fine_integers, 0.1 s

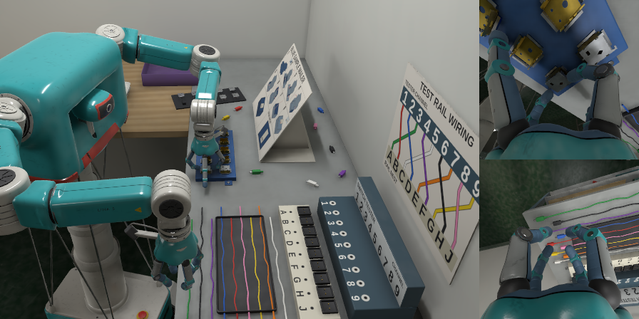R 523 -451 167, -1 0 -100, 68 73 0, 33, tips 0 -23 123, 22 0 123, 0 23 123, -23 0 123. L 415 85 29, 0 0 -100, 96 27 0, 33, tips 0 24 111, 86 0 116, 0 -22 111, -88 0 116. Base. Camera 761 -992 870, -17 80 -58, 97 22 2
52331,-45108,16688,-11509,-29145,-27,3258,0,-2297,12337,2219,0,12322,0,2301,12297,-2260,0,12297,41501,8470,2865,-18911,-25067,55,3272,0,2394,11091,8613,0,11631,0,-2218,11091,-8754,0,11556,0,0,0

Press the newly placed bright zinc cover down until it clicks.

52310,-45103,16698,-11511,-29148,-29,3276,0,-2260,12340,2195,0,12296,0,2322,12298,-2203,0,12322,41518,8470,2881,-18912,-25069,55,3940,0,2571,11091,9441,0,11009,0,-2677,11094,-9484,0,11038,0,1,1
